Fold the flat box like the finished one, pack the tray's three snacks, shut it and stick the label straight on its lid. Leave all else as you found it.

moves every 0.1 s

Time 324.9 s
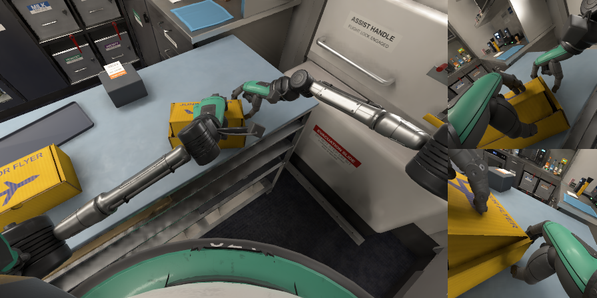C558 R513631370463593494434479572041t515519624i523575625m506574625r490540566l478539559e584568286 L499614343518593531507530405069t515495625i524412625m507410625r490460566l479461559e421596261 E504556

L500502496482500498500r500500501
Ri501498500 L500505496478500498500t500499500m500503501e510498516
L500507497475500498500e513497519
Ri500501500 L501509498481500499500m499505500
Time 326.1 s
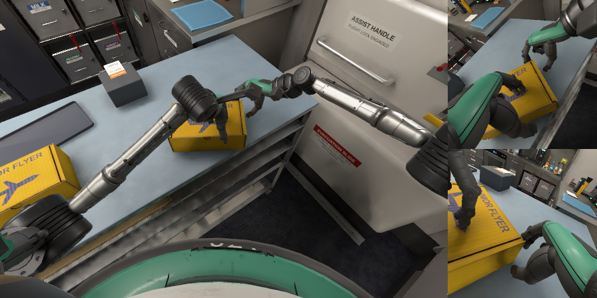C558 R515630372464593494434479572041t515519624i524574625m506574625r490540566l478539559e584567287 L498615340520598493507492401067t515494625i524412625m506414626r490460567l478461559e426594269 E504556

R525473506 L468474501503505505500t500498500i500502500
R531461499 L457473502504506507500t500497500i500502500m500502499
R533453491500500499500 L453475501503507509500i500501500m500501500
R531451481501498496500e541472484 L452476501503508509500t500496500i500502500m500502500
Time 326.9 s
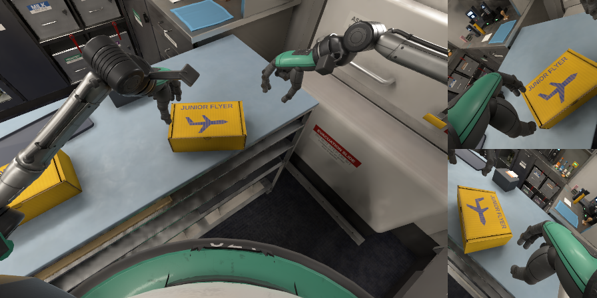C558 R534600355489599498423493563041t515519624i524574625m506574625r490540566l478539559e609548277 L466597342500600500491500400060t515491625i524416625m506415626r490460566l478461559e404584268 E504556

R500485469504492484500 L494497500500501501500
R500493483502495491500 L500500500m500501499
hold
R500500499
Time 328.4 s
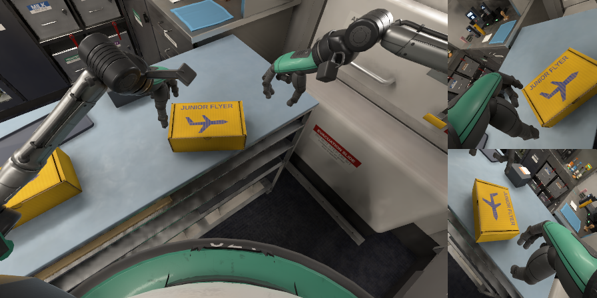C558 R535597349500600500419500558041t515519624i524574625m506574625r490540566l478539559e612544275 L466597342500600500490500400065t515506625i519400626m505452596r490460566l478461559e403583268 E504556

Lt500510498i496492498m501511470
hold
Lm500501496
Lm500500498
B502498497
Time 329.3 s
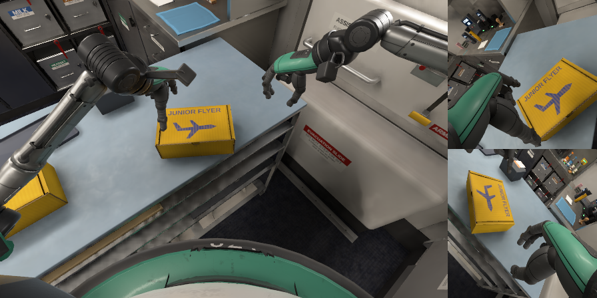C558 R535596350501600501419500558041t515519624i524574625m506574625r490540566l478539559e613544276 L466597342501600500490501400071t515512623i516395624m506457574r490460566l478461559e405583269 E504556

B534464451
B534465452
B531469456
B525475465
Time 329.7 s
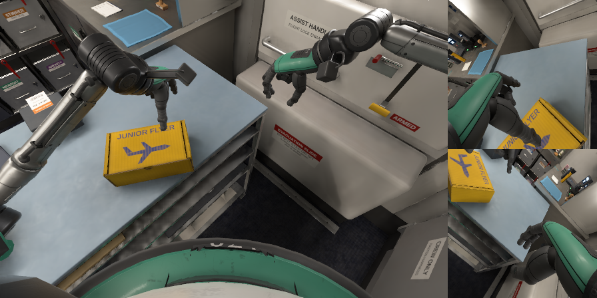C558 R535597349500600500419500558041t515519624i524574625m506574625r490540566l478539559e611544274 L466597341500600500490500400071t515512623i516395624m506457574r490460566l478461559e402583267 E504556

B517483476
B508492488
B506496492
B511494486
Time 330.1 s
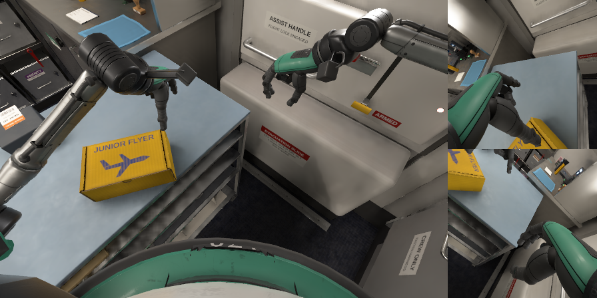C558 R535597349500600500419500558041t515519624i524574625m506574625r490540566l478539559e611544274 L466597342500600500490500400071t515512623i516395624m506457574r490460566l478461559e403583267 E504556

B521488475
B529483466
B535479460
B537476456
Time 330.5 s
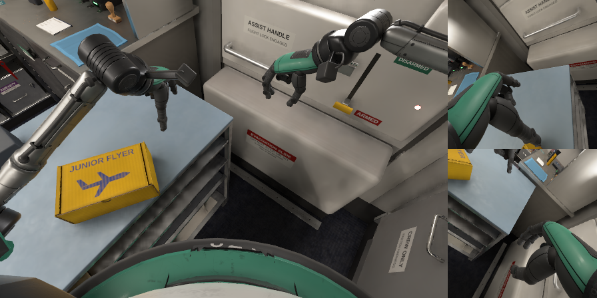C558 R535597349500600501419500558041t515519624i524574625m506574625r490540566l478539559e612544275 L466597342500600500490500400071t515512623i516395624m506457574r490460566l478461559e403583268 E504556

B537476455
B534478457
B529482463
B523486471
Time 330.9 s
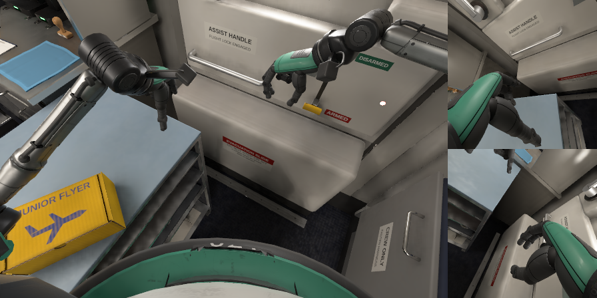C558 R535597349500600500419500558041t515519624i524574625m506574625r490540566l478539559e613544274 L466597342500600500490500400071t515512623i516395624m506457574r490460566l478461559e404583270 E504556

B515491482
L498499498
hold
hold
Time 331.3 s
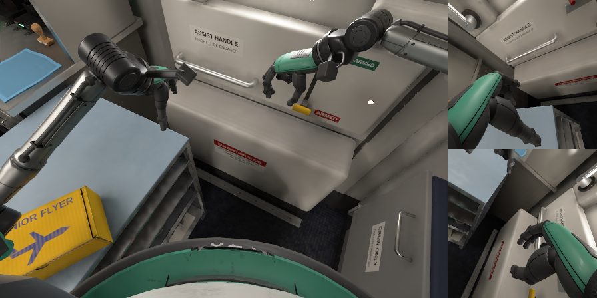C558 R535597349500600500419500558041t515519624i524574625m506574625r490540566l478539559e611544274 L466597341500600500490500400071t515512623i516395624m506457574r490460566l478461559e403583267 E504556

hold
hold
hold
hold
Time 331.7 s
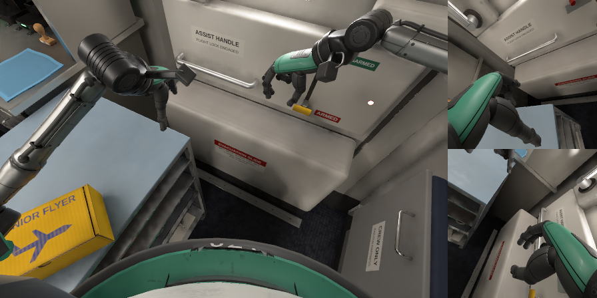C558 R535597349500600500419500558041t515519624i524574625m506574625r490540566l478539559e612544275 L466597342500600500490500400071t515512623i516395624m506457574r490460566l478461559e403583268 E504556

hold
hold
L487499496498500501500t500492501i499503501
L473499493496501503500t500487501i499508501
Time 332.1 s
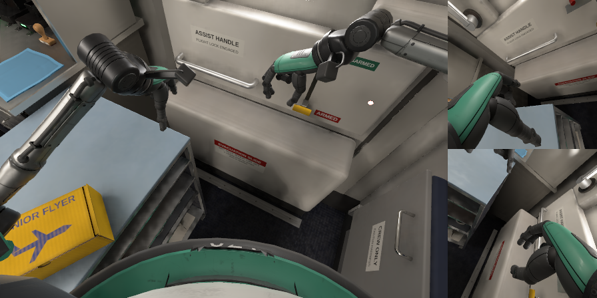C558 R535597349500600500419500558041t515519624i524574625m506574625r490540566l478539559e612544275 L466597342500600500490500400071t515512623i516395624m506457574r490460566l478461559e402583267 E504556

L456499488494502505500t500485501i500512501
L444499484492502506500t500487500i500512500
L437498482491502506500t500487500i500512500
L436498482491502506500t500486500i500513500
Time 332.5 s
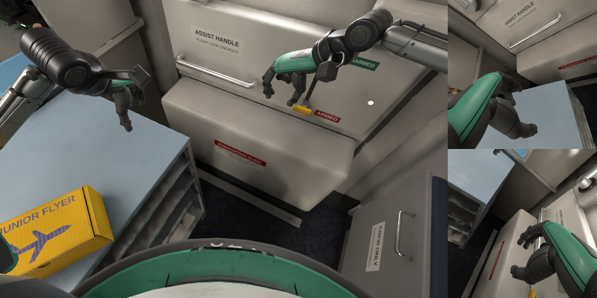C558 R535597349500600500419500558041t515519624i524574625m506574625r490540566l478539559e612544274 L443597335492599489488488401045t515493624i515410625m506457574r490460566l478461559e389575257 E504556

L436498482491502507500t500485500i500513500
L437498482491502507500t500488500i500512500
L437498483490502507500t500492500i500512500e485482471
L436499483490502507500t501495499i501508499m500500499e493492474
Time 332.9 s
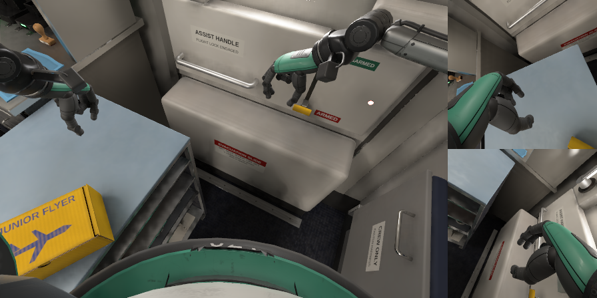C558 R535597349500600500419500558041t515519624i524574625m506574625r490540566l478539559e612544275 L417596327483596478487476404022t515478624i515426625m506457574r490460566l478461559e380564245 E504556

L436499482490502507500t500502500i500501500m500499500
L436499482491502507500t500501500i499500500
L436499482491502507500t500490498i501511498m500500499r500500499l500500499
L435500482490502507500t500499500i500501500m500500501r500500501l501500500
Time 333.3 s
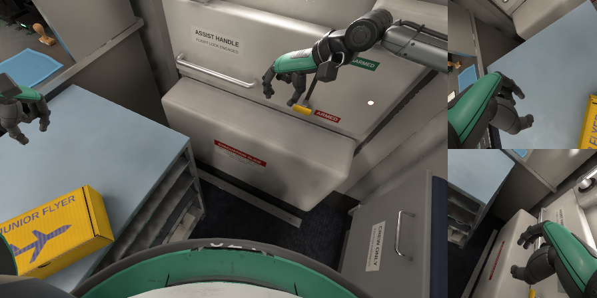C558 R535597349500600500419500558041t515519624i524574625m506574625r490540566l478539559e612544275 L394595321475592468487464408021t515478624i515428625m506456574r490460566l478461559e379563236 E504556

L436500482490502508500t500494499i500505499m500501500r501500500
L436500482490502508500t501487497i501511497m500500498r500500498l501500498
L436500481491502508500t500502501i500498501m500500501r500501500l500500501
L435500481491502507500m500500501r500500501l500500501
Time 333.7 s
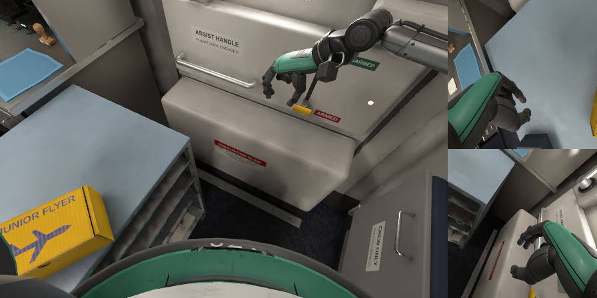C558 R535597349500600500419500558041t515519624i524574625m506574625r490540566l478539559e612544275 L368594313466584458488451414004t516466622i516439623m506457573r490460565l479461558e378561233 E504556

L435500481491502507500i499491502
L435500482490502507500
L436501482490502507500e494485503
L436501482491502508500t500501500e493482505
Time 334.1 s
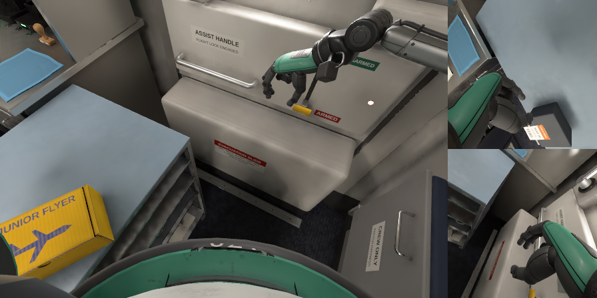C558 R535597349500600500419500558041t515519624i524574625m506574625r490540566l478539559e612544275 L342593306458575449490440421016t515475624i516431625m506457574r490460567l479461560e376556234 E504556

L436501481491502508500
L436501481491502507500
L436502481490502507500
L439505483491502507500
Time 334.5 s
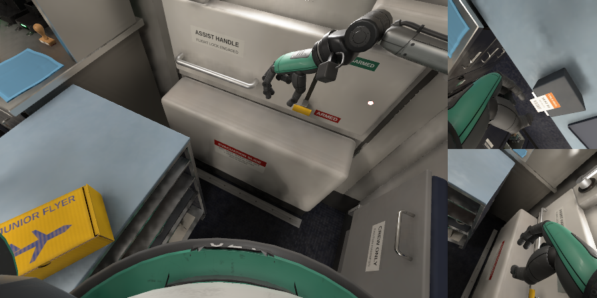C558 R535597349500600501419500558041t515519624i524574625m506574625r490540566l478539559e612544275 L313593298449562441494429430017t515476624i515431625m506457574r490460567l479461560e373548238 E504556

L453515490493502506500
L469526497495502504500e497470523
L485528502e498465524
L494524503e501466524
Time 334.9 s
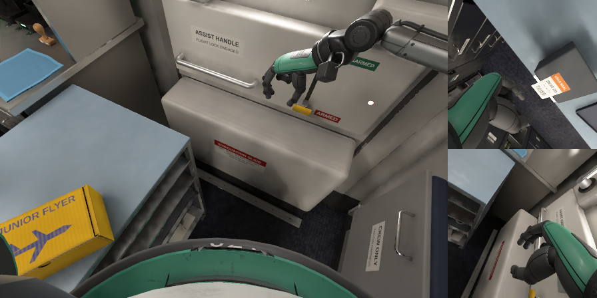C558 R535597349500600500419500558041t515519624i524574625m506574625r490540566l478539559e612544275 L299600296444554437497423436017t515476624i515431625m506457574r490460567l479461560e372536248 E504556

L499514502
L499506500
hold
hold
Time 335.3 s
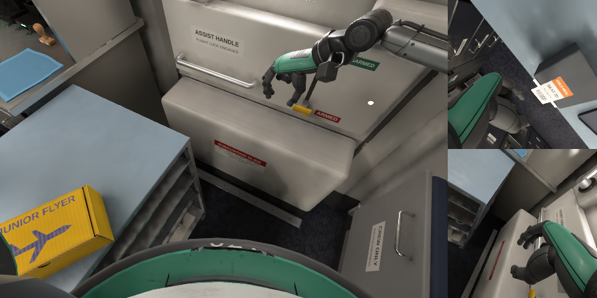C558 R535597349500600500419500558041t515519624i524574625m506574625r490540566l478539559e612544275 L298604296444554437497423436017t515476624i515431625m506457574r490460567l479461560e373531252 E504556

hold
L500508500
L500517501
L500528501499500501500
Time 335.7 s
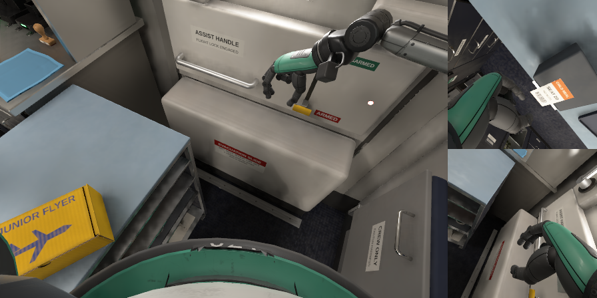C558 R535597349500600500419500558041t515519624i524574625m506574625r490540566l478539559e612544275 L298607296444554438497423436017t515476624i515431625m506457574r490460567l479461560e373529255 E504556

L500534501e510501532
L499531496e508505522
L497520489e503503508
L496510486e500500497
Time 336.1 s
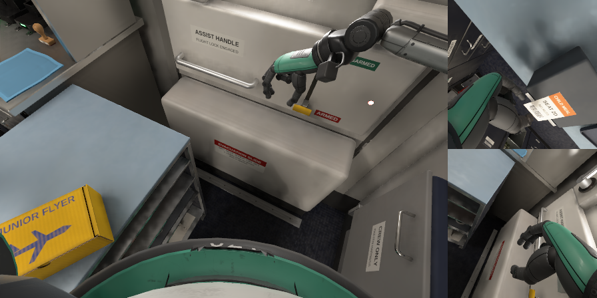C558 R535597349500600500419500558041t515519624i524574625m506574625r490540566l478539559e612544274 L298618295443553437498423437017t515476624i515431625m506457574r490460567l479461560e376530264 E504556

L497504488
L498501492
hold
hold
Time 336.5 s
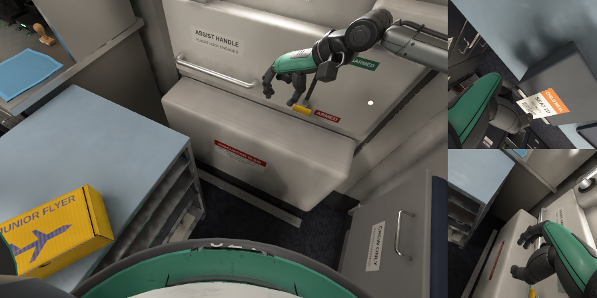C558 R535597349500600500419500558041t515519624i524574625m506574625r490540566l478539559e612544275 L297619292443554438497423436017t515476624i515431625m506457574r490460567l479461560e375530262 E504556

Lt500497500i500501500
Lt500495500i500504500
Lt500495500
Lt500495500i500504500
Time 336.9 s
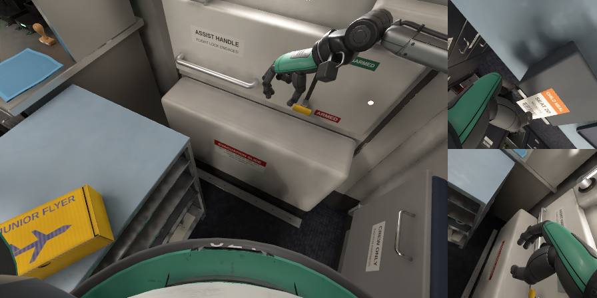C558 R535597349500600500419500558041t515519624i524574625m506574625r490540566l478539559e612544275 L297619292443554437497423436012t515472624i516433625m506457574r490460567l479461560e375530262 E504556

Lt500496500i500504500
Lt500496500i500504500
Lt500496500i500504500
Lt500496500i500504500
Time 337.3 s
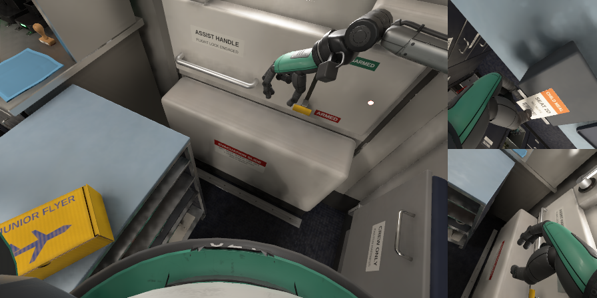C558 R535597349500600500419500558041t515519624i524574625m506574625r490540566l478539559e612544275 L297619292443554437497423436005t515467625i516438625m506457574r490460567l479461560e375530262 E504556

Lt500495500i500504500
Lt499495500i500504500
Lt499495500i500505500
Lt500495500i501505500
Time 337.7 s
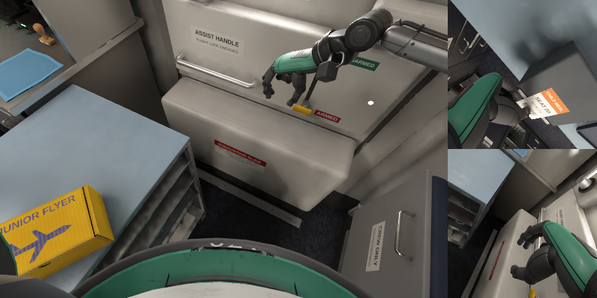C558 R535597349500600500419500558041t515519624i524574625m506574625r490540566l478539559e612544275 L297619292443554437497423436000t515462625i516442625m506457574r490460567l479461560e375530262 E504556

Lt500495500i500505500
Lt501498500i501505500
Lt501496499i501504499r500500499
Lt501490496i501508496m500500498r500500497l500500498
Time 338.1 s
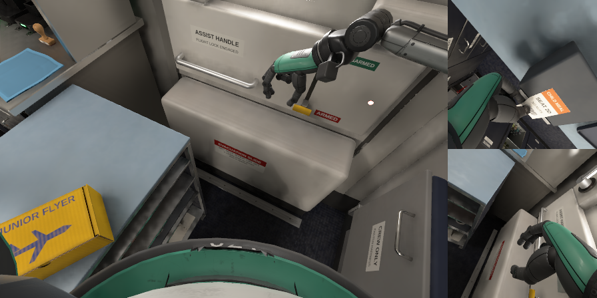C558 R535597349500600500419500558041t515519624i524574625m506574625r490540566l478539559e612544274 L297619292443554437497423436000t515460625i516446626m506457574r490460567l479461560e375530262 E504556

Lt501485494i502513494m500500497
Lt502485494i503514494m500500497r500500497l501500497
Lm500500497r500500497l501499497
L501496501m500500497
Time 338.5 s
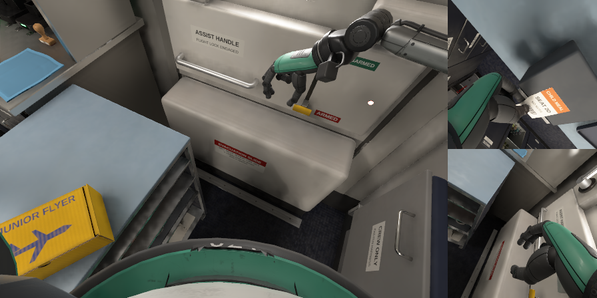C558 R535597349500600500419500558041t515519624i524574625m506574625r490540566l478539559e612544275 L297619292443554437497423436000t515457624i517446625m506457571r491460563l479461557e376530262 E504556

L502490502m500500497r500500497l500500498
L503481503m500500497r500500497l500500498
L503472504m500500497l500500498
L502464502500501500500t501489496i500511496m500500497r499500497l500499498e498478489
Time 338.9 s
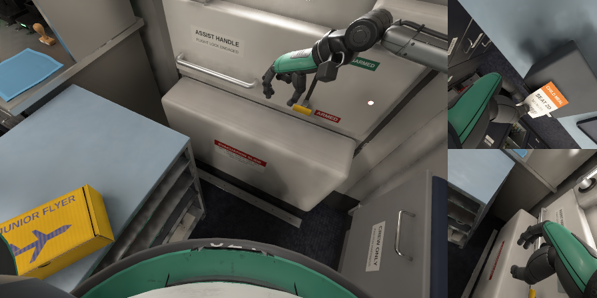C558 R535597349500600500419500558041t515519624i524574625m506574625r490540566l478539559e612544275 L297613293443554438497423436000t515457624i519447625m506457567r491460559l479460554e374526259 E504556

L500460499t501491497i499509496m500500497l500499498e501471492
L499464497500500500500t502489496i500511495m500500497r500499498l500499498
L499473497t502491497i501509496m500499498
L499485497t502492497i501508497l500499499
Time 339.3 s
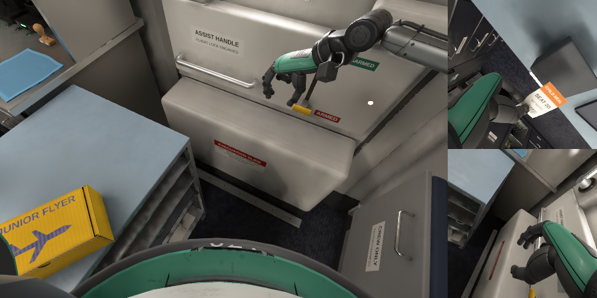C558 R535597349500600500419500558041t515519624i524574625m506574625r490540566l478539559e612544275 L297600292443554438497423436000t515457624i516447625m506456564r490459557l478459552e375516256 E504556

Lt502495498i501505498m500499499r499498499
L500499500m500499500r499498500
Lm500500501l500500501
Li501505499r500500501
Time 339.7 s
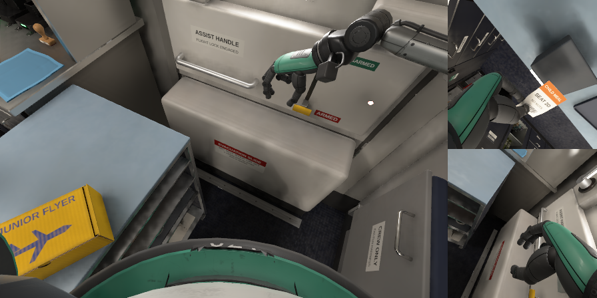C558 R535597349500600500419500558041t515519624i524574625m506574625r490540566l478539559e612544275 L297598292443554438497423436000t515458624i517447625m506455564r490457557l478458551e375516256 E504556

hold
hold
L501499500
hold
